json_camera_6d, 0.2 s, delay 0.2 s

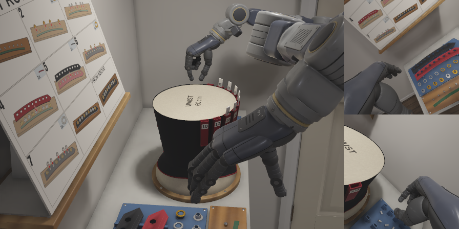R 80 -124 1301, -8 93 36, -99 -2 -17, 6, tips 15 32 124, 15 62 126, 6 43 74, -10 40 66, -22 39 60. L 96 106 577, 5 89 46, 99 2 -15, 96, tips 15 12 123, 21 -106 124, 4 -106 125, -13 -107 122, -28 -104 102. Base. Camera 728, -5 -89 -46
{"right": {"position": [0.080, -0.124, 1.301], "rotation": [0.151, 0.370, -0.917, -0.985, -0.019, -0.170], "gripper": 0.006, "thumb": [0.015, 0.032, 0.124], "index": [0.015, 0.062, 0.126], "middle": [0.006, 0.043, 0.074], "ring": [-0.010, 0.040, 0.066], "little": [-0.022, 0.039, 0.060]}, "left": {"position": [0.096, 0.106, 0.577], "rotation": [0.139, -0.463, 0.875, 0.989, 0.022, -0.146], "gripper": 0.096, "thumb": [0.015, 0.012, 0.123], "index": [0.021, -0.106, 0.124], "middle": [0.004, -0.106, 0.125], "ring": [-0.013, -0.107, 0.122], "little": [-0.028, -0.104, 0.102]}, "base": [0.000, 0.000, 0.000]}

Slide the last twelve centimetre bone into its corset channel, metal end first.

{"right": {"position": [0.035, -0.104, 1.394], "rotation": [-0.171, 0.436, -0.884, -0.984, -0.130, 0.126], "gripper": 0.006, "thumb": [0.015, 0.032, 0.124], "index": [0.015, 0.062, 0.126], "middle": [0.006, 0.043, 0.074], "ring": [-0.010, 0.041, 0.066], "little": [-0.022, 0.039, 0.059]}, "left": {"position": [0.097, 0.106, 0.576], "rotation": [0.139, -0.462, 0.876, 0.989, 0.021, -0.146], "gripper": 0.096, "thumb": [0.015, 0.012, 0.123], "index": [0.021, -0.106, 0.124], "middle": [0.004, -0.106, 0.125], "ring": [-0.013, -0.107, 0.122], "little": [-0.028, -0.104, 0.102]}, "base": [0.000, 0.000, 0.000]}
